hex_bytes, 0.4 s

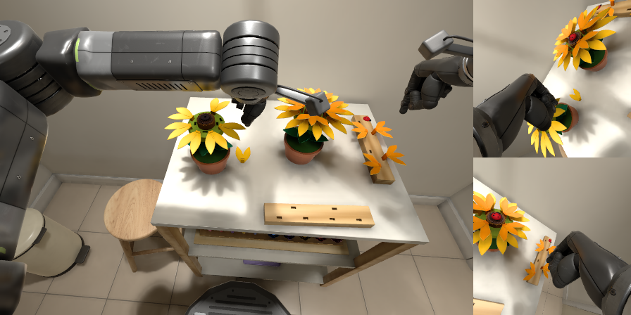R 356 310 366, 0 100 0, 15 0 99, 0, tips 21 44 80, 17 48 125, 6 43 74, -10 40 66, -22 39 60. L 21 338 358, -23 97 6, -36 -2 -93, 0, tips 21 -44 81, 17 -48 125, 7 -44 74, -10 -40 66, -22 -38 60. Base. Head 5 49. Camera 1358, 0 79 61, 100 1 0

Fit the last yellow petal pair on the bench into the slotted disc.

805803800800800800FFF8008008008008008008008008008008008008008008009A1B2DA2E813628789FFF800800800800800800800800800800800800800800800800800800800800
